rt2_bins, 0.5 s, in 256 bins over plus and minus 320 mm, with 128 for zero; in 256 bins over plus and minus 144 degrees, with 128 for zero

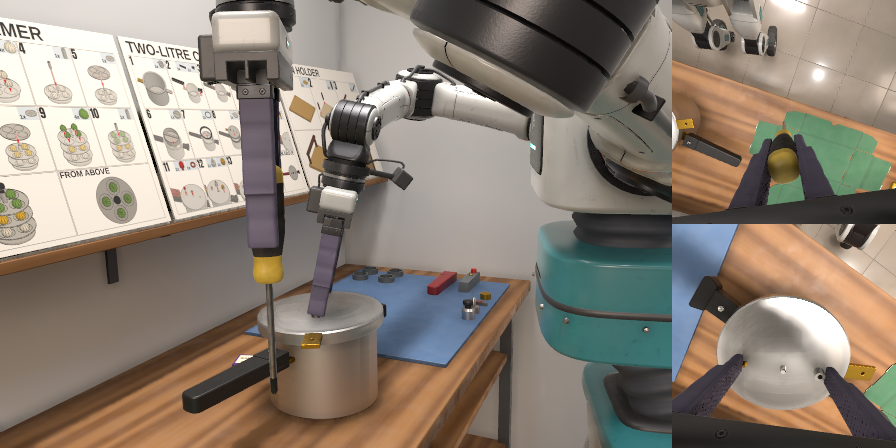R 444 -31 163, 21 4 -98, -19 98 0, 111. L 381 330 328, 0 0 -100, -26 97 0, 29. Base. Camera 194 789 412, 26 -95 -16, -97 -26 -3

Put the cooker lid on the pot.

0 128 127 126 128 128 128 53 128 128 128 128 128 128 255 128 128 128
